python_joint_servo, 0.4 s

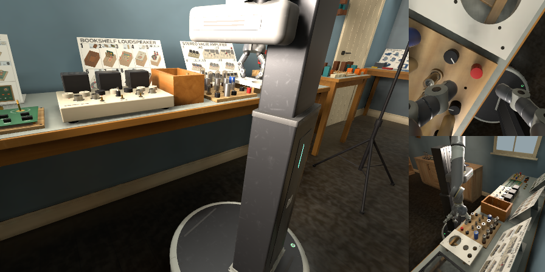R joints 56 40 -11 114 7 32 84, 264 -438 935, 0 1 -100, -99 -17 0, 54, tips 0 -40 176, 30 124 157, 0 37 178, -30 122 159. Torso joints 884. Base. Camera -289 625 1086, 57 -71 -41, -77 -64 4
arm.servo_j([0.969, 0.690, -0.195, 1.998, 0.125, 0.563, 1.471])
arm.gripper.move(0.054)
arm.move_thumb(0.000, -0.040, 0.176)
arm.move_index(0.030, 0.124, 0.157)
arm.move_middle(0.000, 0.037, 0.178)
arm.move_ring(-0.030, 0.122, 0.159)
torso.move(0.884)
base.move(0.000, 0.000, 0.000)

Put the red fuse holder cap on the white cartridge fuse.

arm.servo_j([0.969, 0.698, -0.192, 2.006, 0.139, 0.535, 1.476])
arm.move_index(0.030, 0.124, 0.158)
arm.move_ring(-0.030, 0.126, 0.156)
